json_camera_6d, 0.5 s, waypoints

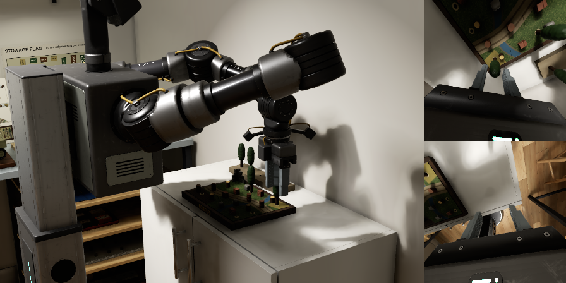R 162 113 1432, 3 96 27, 39 24 -89, 60. L 190 110 1680, 3 96 28, 25 -28 93, 34. Base. Camera 1481, -3 -96 -28
{"right": {"position": [0.162, 0.113, 1.432], "rotation": [0.919, -0.131, 0.372, 0.394, 0.241, -0.887], "gripper": 0.060}, "left": {"position": [0.190, 0.110, 1.680], "rotation": [-0.967, -0.045, 0.251, 0.253, -0.276, 0.927], "gripper": 0.034}, "base": [0.000, 0.000, 0.000]}

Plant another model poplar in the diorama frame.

{"right": {"position": [0.161, 0.113, 1.432], "rotation": [0.919, -0.131, 0.372, 0.394, 0.241, -0.887], "gripper": 0.060}, "left": {"position": [0.205, 0.058, 1.746], "rotation": [-0.967, -0.045, 0.251, 0.253, -0.278, 0.927], "gripper": 0.040}, "base": [0.000, 0.000, 0.000]}
